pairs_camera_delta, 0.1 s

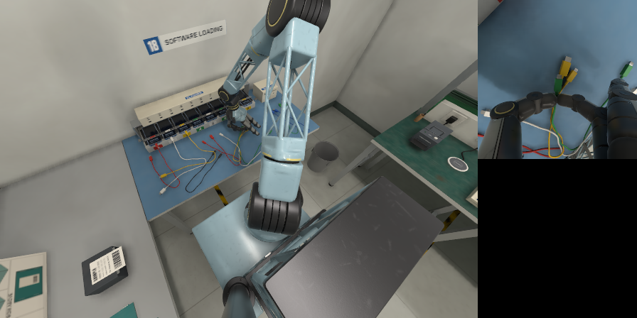R 15 -180 1059, 23 55 80, 95 4 -30, 0, tips 0 -13 158, 30 105 172, 0 8 161, -30 106 172. Base. Camera 1631, 0 -53 -85

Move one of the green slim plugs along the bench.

position x=+1 y=-10 z=-15 rotation rx=-0.2 ry=+0.1 rz=-0.1 grip=+1 thumb thumb_x=+0 thumb_y=+15 thumb_z=-10 index index_x=+0 index_y=+4 index_z=-2 middle middle_x=+0 middle_y=-24 middle_z=-17 ring ring_x=+0 ring_y=+2 ring_z=-2
